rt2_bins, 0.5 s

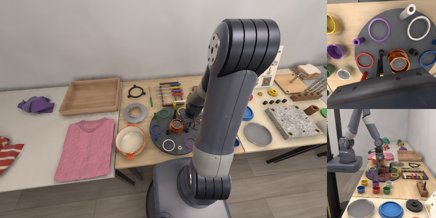R 357 -41 94, 0 0 -100, -25 97 0, 11. Base. Head -7 54. Camera 13 145 764, 58 -7 -81, -12 -99 0

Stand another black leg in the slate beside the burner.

0 128 128 118 128 128 128 255 128 128 128 128 128
